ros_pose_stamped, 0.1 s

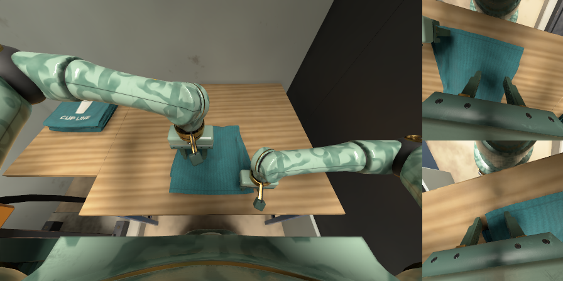R 304 -149 25, 0 0 -100, 2 100 0, 50. L 364 51 172, 0 1 -100, 0 100 1, 49. Base. Head 0 55. Camera 145 0 565, 57 0 -82, 0 -100 0
right_pose: {position: {x: 0.3037, y: -0.1490, z: 0.0255}, orientation: {x: 0.008, y: 1.000, z: 0.001, w: 0.002}}
right_gripper: {position: 0.0499}
left_pose: {position: {x: 0.3636, y: 0.0515, z: 0.1724}, orientation: {x: -0.002, y: 1.000, z: 0.004, w: 0.001}}
left_gripper: {position: 0.0491}
base: {forward: 0.0000, left: 0.0000, turn_left: 0.000}
head: {pan: 0.001, tilt: 0.958}

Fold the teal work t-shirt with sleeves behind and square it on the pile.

right_pose: {position: {x: 0.3041, y: -0.1490, z: 0.0151}, orientation: {x: 0.008, y: 1.000, z: 0.001, w: 0.003}}
